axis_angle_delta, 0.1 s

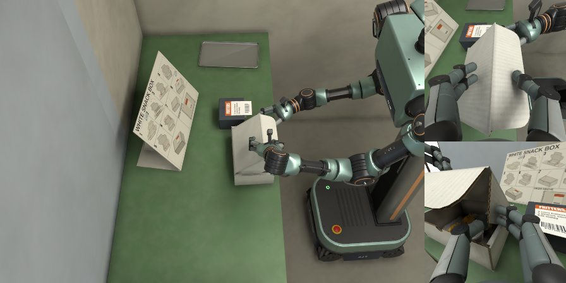R 529 -119 883, 91 41 -6, 41 -91 -1, 0, tips 0 -9 146, 12 8 146, -12 9 147. L 528 22 953, 6 -77 -64, -99 1 -11, 61, tips 0 39 146, 12 -40 147, -12 -39 147. Base. Camera 684 945 2368, 2 -55 -83, -100 4 -6

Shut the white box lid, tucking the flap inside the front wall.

right position: 0.0 0.0 -0.1; rotation: -0.29 0.47 0.83 0.3; gripper: 0.4; thumb: 0.0 -0.3 0.0; index: 0.0 0.3 0.0; middle: 0.0 0.3 0.0
left position: -0.1 0.0 -0.2; rotation: 0.23 -0.92 0.32 0.6; gripper: 6.1; thumb: 0.0 0.1 0.0; index: 0.0 0.1 0.0; middle: 0.0 0.1 0.0
